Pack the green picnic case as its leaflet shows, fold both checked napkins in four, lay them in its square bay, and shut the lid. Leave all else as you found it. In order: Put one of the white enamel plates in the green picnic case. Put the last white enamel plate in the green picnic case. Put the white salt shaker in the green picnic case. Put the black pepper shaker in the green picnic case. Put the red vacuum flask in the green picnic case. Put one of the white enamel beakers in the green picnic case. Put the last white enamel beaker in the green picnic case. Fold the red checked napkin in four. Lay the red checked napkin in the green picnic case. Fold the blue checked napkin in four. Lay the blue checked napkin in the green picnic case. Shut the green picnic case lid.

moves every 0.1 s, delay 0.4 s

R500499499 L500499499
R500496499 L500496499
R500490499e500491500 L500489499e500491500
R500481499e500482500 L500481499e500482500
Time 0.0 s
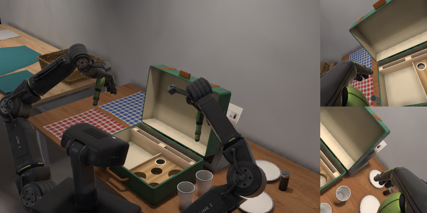C527 R540672531501600500550499587096t515488623i521606624m504606625r487607622l472604602e558661450 L450663577501600500450500414096t515512623i521394624m504394625r487393622l472396602e376659545

R500475499e499477500 L500476499e500477500
R500474499e499477501 L499475500e501477499
R499476500e499478501 L499476500e501478500
R499482500e501481499 L500482499e499481501
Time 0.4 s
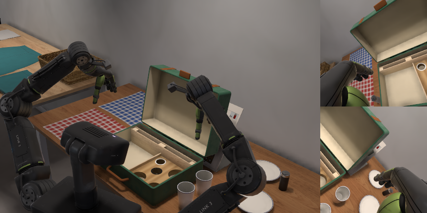C527 R540669531501600500550499587096t515488623i521606624m504606625r487607622l472604602e558660450 L450660577501600500450500414096t515512623i521394624m504394625r487393622l472396602e376657544

R500491499e503487498 L500490499e497487501
hold
R500500499
hold
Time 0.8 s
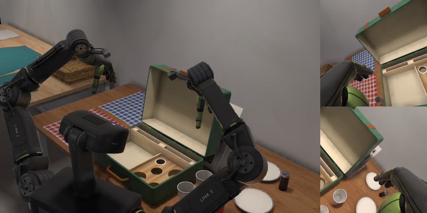C527 R540658531501600500550499587096t515488623i521606624m504606625r487607622l472604602e557650450 L450650577501600500450500414096t515512623i521394624m504394625r487393622l472396602e376648544

hold
hold
B506501502
B519504506
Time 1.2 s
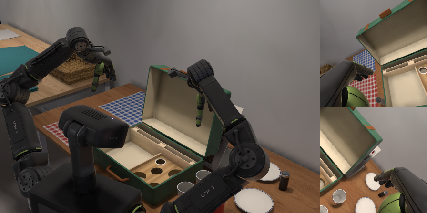C527 R540658531501600500550500587096t515488623i521606624m504606625r487607622l472604602e558647449 L450649577501600500450500414096t515512623i521394624m504394625r487393622l472396602e375644545

B534508511
B544510514
B546510515
B540509513
B528507509
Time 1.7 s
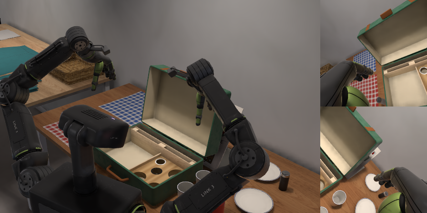C527 R540657532501600501549499587096t515488623i521606624m504606625r487607622l472604602e559647453 L450648578501600501450501413096t515512623i521394624m504394625r487393622l472396602e376644547

B513503504
hold
hold
hold
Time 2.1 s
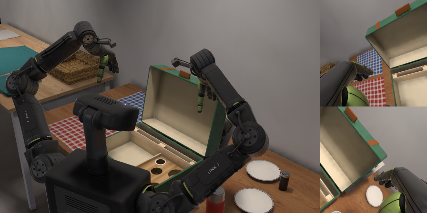C527 R543658556500600500546500589096t515488623i521606624m504606625r487607622l472604602e565647476 L452650598500600499454500411096t515512623i521394624m504394625r487393622l472396602e378644562

hold
hold
hold
hold
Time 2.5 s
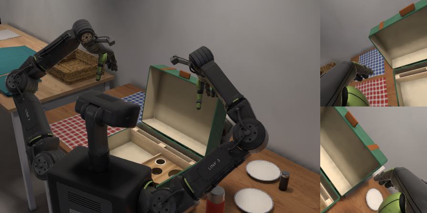C527 R542657559501600501545499589096t515488623i521606624m504606625r487607622l472604602e566647480 L450649601501600500455501411096t515512623i521394624m504394625r487393622l472396602e377644564

hold
hold
hold
Re503506506
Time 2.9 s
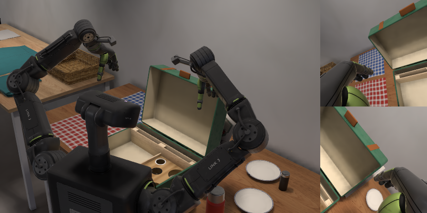C527 R543658561500600500545500589096t515488623i521606624m504606625r487607622l472604602e566647480 L451649602500600500455500411096t515512623i521394624m504394625r487393622l472396602e378644565

Re506512513
Re507515517
Re506514517
Re505515518
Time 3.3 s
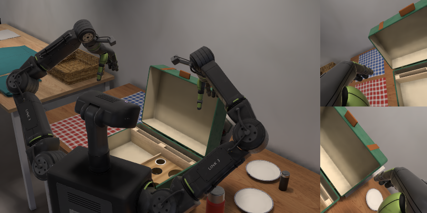C527 R543657560501600500545499589096t515488623i521606624m504606625r487607622l472604602e566647480 L451649601501600500455500411096t515512623i521394624m504394625r487393622l472396602e378644565

Re504515519
Re503515519
R497499500500499501500t500508501i500493501m500492500r500492500l500494503e501512516 L499501501499500499500t500492501i500507501m500508500r500508500l500506503
R489498501502495505500t500512501i500488501m500488500r500488500l500491505e501506506 L495507505495500497500t500489501i500512501m500512500r500512500l500509505
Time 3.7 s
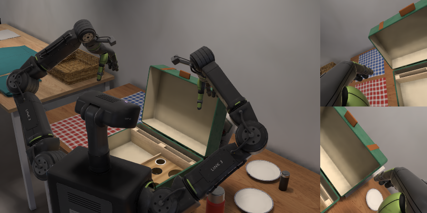C527 R543657560500600500545499589096t515488623i521606624m504606625r487607622l472604602e568652486 L451649601501600500455500411096t515512623i521394624m504394625r487393622l472396602e378644565

R477496503505490510500t500514501i500486501m500488500r500488500e502501496 L490515511490501493500t500486501i500514501m500512500r500512500
R461492504508483518500t500512500i500489500m500488500r500488500l501494503e504504497 L484526519484501488500t500488500i500511500m500512500r500512500l501506503
R449487504510479524500t500512500i500489500m500488500r500488500l501491503e506512503 L478535526479501484500t500488500i500511500m500512500r500512500l501509503
R444480502512477529500t500512500i500490500m500488500r500488500l501489502 L475541531476501482500t500489500i500510500m500512500r500512500l500511502
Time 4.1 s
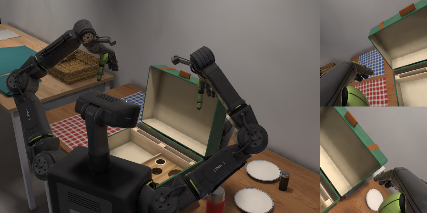C527 R543657560500600501545500590096t515490624i521603625m504604625r488604622l472603603e570659494 L451649602501600500455500411096t515510624i521397625m504396625r488396622l472397603e378645565

R445472499513478532500t500512500i500489500m500488500r500488500l500488501 L475543532474501481500t500492500i500502500m500501500r500505500l500507501
R451464493514481534500t500510500i500488500m500488500r500488500l499492499e505525514 L476544531474501482500t500501500i500501500m500501500l500503499
R458457488514483536500t500509500i500488500m500488500r500488500l499491499e504525514 L477543530474501482500t500495500i500504500m500503500r500502500l500502499
R468451485513486537500t500509500i500494500m500493500r500495500l500489500 L478541528475502482500t501479497i500513499m500509499r500502500l500502500
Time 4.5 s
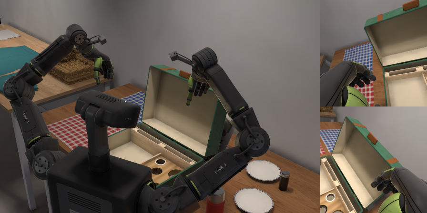C527 R530655562480598507527498596068t515505624i521588626m504589625r488589622l472594608e571661494 L447658607513597482453490412068t515495624i521412626m504411625r488411622l472406608e371656570

R477445483512488538500t500504500i500494500m500495500r500495500l500495500 L481537524478501484500t500498500i500502500m500501500
R488441483510491539500t500504500m500496500r500496500l500495500 L486528518484500489500t500506500i500497500m500499500
R499441484509494539500t500502499i500497499m500499499r500497500 L491517510491500493500
R511441484507497540500t501512497i500493498m500496499 L497506503496501497500
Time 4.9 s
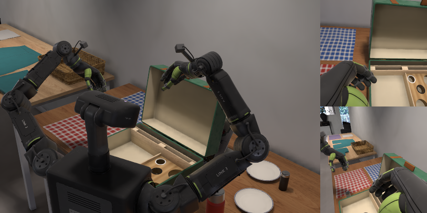C527 R503639561431571512499483598035t515521625i521571626m504572625r488572622l472577609e573670499 L436678622539572443445469423053t515487625i521419626m504418625r488418622l473417609e365673576

R522444486505499541500t500502500i500500499m500499500 L500500499
R533449491502501542500i500502501
R538457495500503539500e512498474
R533472498499503529500m500501500e512489466 L500499499
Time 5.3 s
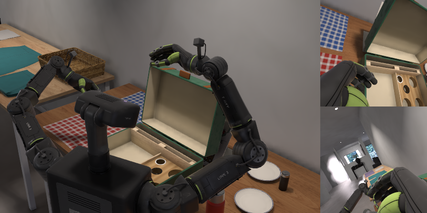C527 R496617556405530508498468595025t515526625i521566626m504566625r488566622l472570609e574678503 L430689630549549428438461432047t515483624i521422626m504420625r488420622l473418609e367682580

R527484499498503520500t500499500e510485463
R525489500497503517500e507485466
R524490500497503516500e504493480
R528492502495503518500e502509502
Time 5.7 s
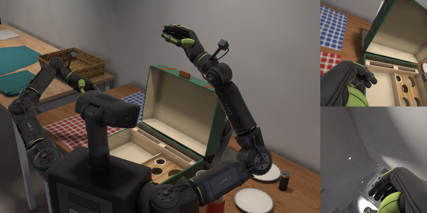C527 R508590552407465510521469593020t515529624i521565626m504565625r488566622l472568609e577680497 L430690630549546426437460433050t515486624i521421626m504420625r488420622l473418609e367682581

R540495506491505525500e500521519
R552500509488507531500e499524522
R558510511485509533500e501520511
R556521511482509532500e502512501
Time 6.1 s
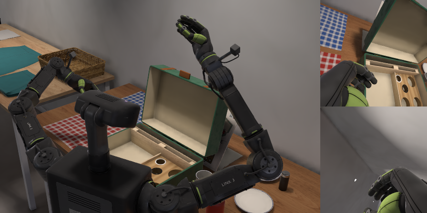C527 R519584552420442515532478592022t515528624i521566626m504565625r488566622l472568609e580675484 L429690630549546426437460433050t515486624i521421626m504420625r488420622l473418609e367681581

R550532510479509530500e504507492
R544541510477508528500
R536549508475507525500
R529554505473505522500
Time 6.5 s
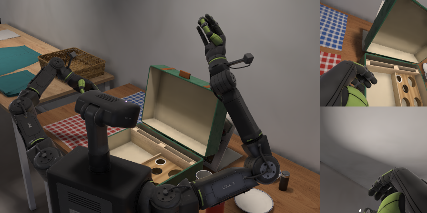C527 R540584557451420533544510589022t515528624i521566626m504566625r488566622l472568609e581684490 L430690630549546426437460433050t515486624i521421626m504420625r488420622l473418609e367682581

R521558500471504519500
R514559495471503517500
R508560490470502515500
R503559486470500512500
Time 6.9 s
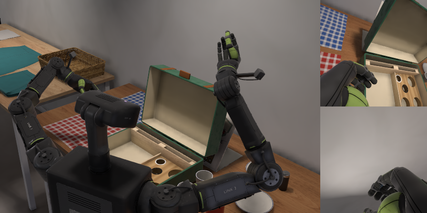C527 R559598562486421559542550576022t515528624i521566626m504566625r488566622l472568609e583686486 L429690630549546426437460433050t515486624i521421626m504420625r488420622l473418609e367682581

R499557483471497510500
R500551486473493508500
R506537497479484505500
R512523512486476502500
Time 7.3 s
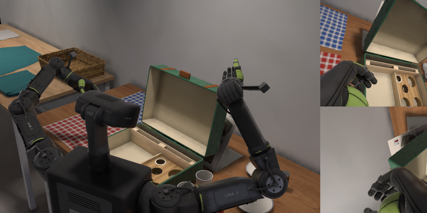C527 R569625563509451587526585545022t515528624i521566626m504566625r488566622l472568609e584687479 L430690630549546426437460433050t515486624i521421626m504420625r488420622l473418609e367682581

R519511526493470501500
R523503535498466500500
R521499534500469500500
R518498529501474500500
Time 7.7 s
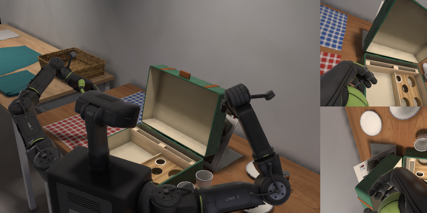C527 R569651559501494600511599506022t515528624i521566626m504566625r488566622l472568609e585690474 L429690630549546426437460433050t515486624i521421626m504420625r488420622l473418609e367682581

R515498525501478499500
R513498521501481499500
R510499517501486500500
R505499509501492500500
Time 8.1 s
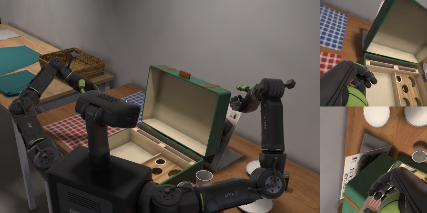C527 R576655571456501590508600503022t515528624i521566626m504566625r488566622l472568609e583690485 L430690630549546426437460433050t515486624i521421626m504420625r488420622l473418609e367682581

R502499502
hold
hold
hold
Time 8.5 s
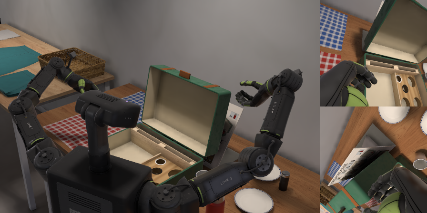C527 R581655580432500573507600506022t515528624i521566626m504566625r488566622l472568609e577680499 L430690630549546426437460433050t515486624i521421626m504420625r488420622l473418609e367682581

hold
hold
R500498498 L500498498
R500498498
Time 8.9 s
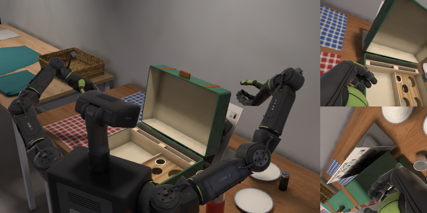C527 R581655581430500572507600507022t515528624i521566626m504566625r488566622l472568609e576679500 L429690630549546426437460433050t515486624i521421626m504420625r488420622l473418609e367682581

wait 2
R502507495498499498500
R506516489496497496500
R512528481493496493500
R516537475491494490500e510506481
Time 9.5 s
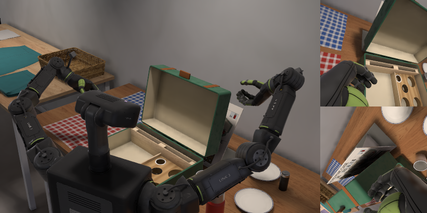C527 R581654581430500572507600507022t515528624i521566626m504566625r488566622l472568609e576679500 L430690630549546426437460433050t515486624i521421626m504420625r488420622l473418609e367682581

R518544472489493489500e511503473
R519547469489493488500e512503472
R519548469489492488500e509506475
R518548470489492488500e508507477
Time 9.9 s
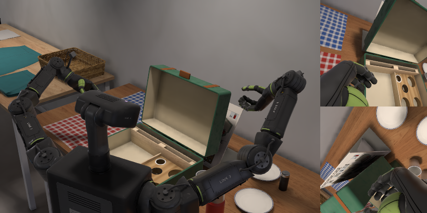C527 R584662577428508569513599501022t515528624i521566626m504566625r488566622l472568609e577681498 L429690630549546426437460433050t515486624i521421626m504420625r488420622l473418609e367682581

R518548471489493487500e507510478
R518549471489493486500
R517549471490492486500
R517547471490492486500 L500499499
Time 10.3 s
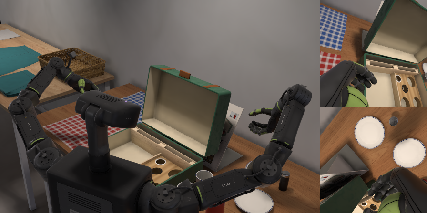C527 R592683564425531558530595488022t515528624i521566626m504566625r488566622l472568609e582683486 L430690630549546426437460433050t515486624i521421626m504420625r488420622l473418609e367682581

R517548470490493486500
R517548471491493485500
R516549472492493485500
R515548473492493486500
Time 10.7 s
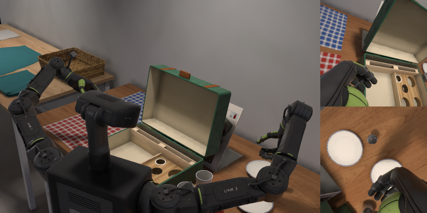C527 R600705552428554543550584478022t515528624i521566626m504566625r488566622l472568609e585689476 L430690630549546426437460433050t515486624i521421626m504420625r488420622l473418609e367682581

R512545478494494489500
R509539484496496493500
R505529491498498496500
R501518497
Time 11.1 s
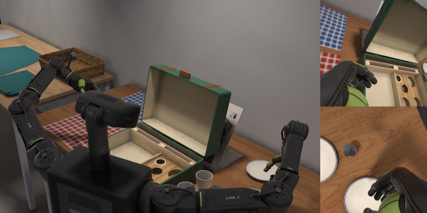C527 R608727539438573527569568474022t515528624i521566626m504566625r488566622l472568609e586695466 L430690630549546426437460433050t515486624i521421626m504420625r488420622l473418609e367682581

R499508499
hold
hold
hold
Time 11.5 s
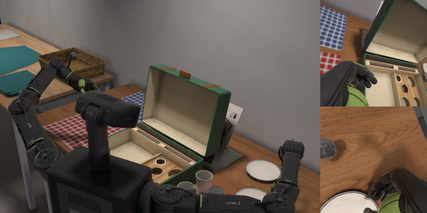C527 R612744532445581518577558475022t515528624i521566626m504566625r488566622l472568609e586699460 L430690630549546426437460433050t515486624i521421626m504420625r488420622l473418609e367682581

hold
hold
R500498500
hold
hold
R499499499
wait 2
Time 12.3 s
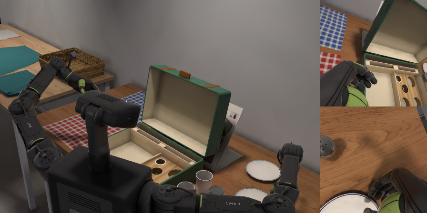C527 R612747532445582518578557475022t515528624i521566626m504566625r488566622l472568609e586700459 L430690630549546426437460433050t515486624i521421626m504420625r488420622l473418609e367682581

R499501499
R499503499
R499504498
R499504498499500500500
R499505498
R498505499
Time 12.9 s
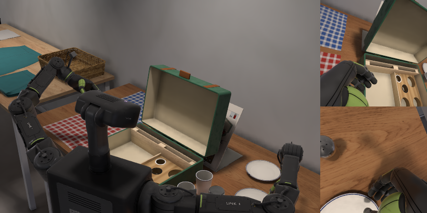C527 R612747532445582518578557475022t515528624i521566626m504566625r488566622l472568609e586700459 L430690630549546426437460433050t515486624i521421626m504420625r488420622l473418609e367682581

R499504499
R499504499
R499504499
R499504499
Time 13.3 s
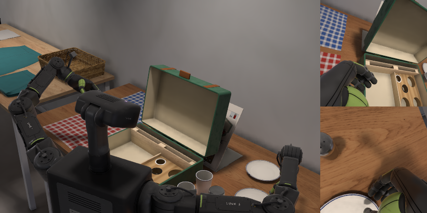C527 R612750531445582517578557474022t515528624i521566626m504566625r488566622l472568609e586700459 L430690630549546426437460433050t515486624i521421626m504420625r488420622l473418609e367682581

R500504499
R500504499
R500504499
R499499499
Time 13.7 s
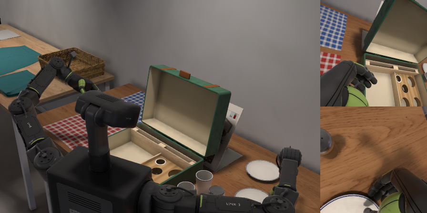C527 R611752531445582517578557474022t515528624i521566626m504566625r488566622l472568609e586701459 L430690630549546426437460433050t515486624i521421626m504420625r488420622l473418609e367682581

R499498500m500503501
hold
Rm500502501
hold
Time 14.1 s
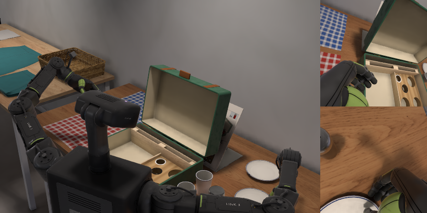C527 R612753531446582517578557474020t515528624i521564625m504563624r488566622l472568609e586701459 L430690630549546426437460433050t515486624i521421626m504420625r488420622l473418609e367682581

Rm500502501
R499499499m500502501
R496499500
R494500501
R493500502
R493500501
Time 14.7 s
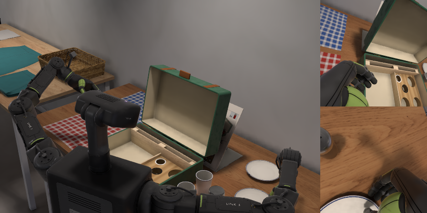C527 R612753531445582517578557474022t515528624i521565626m504565625r488566622l472568609e586701459 L430690630549546426437460433050t515486624i521421626m504420625r488420622l473418609e367682581

R495500501
hold
hold
R499500499t500501500i500498500m500499500r500498500l500499500
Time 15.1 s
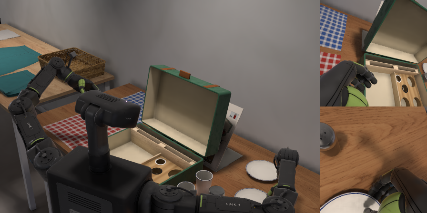C527 R609753532446582517578557474022t515528624i521565626m504566626r488566622l472568609e586701459 L430690630549546426437460433050t515486624i521421626m504420625r488420622l473418609e367682581

R499501499t500504500i500494500m500494500r500495500l500495500
R500502499r500495500
Rt500504500i500493499m500494499r500494500l500495500
R501501499t500504500i500493499m500499499r500494500l500495500
R501501499t500504500i500494500r500494500l500495500
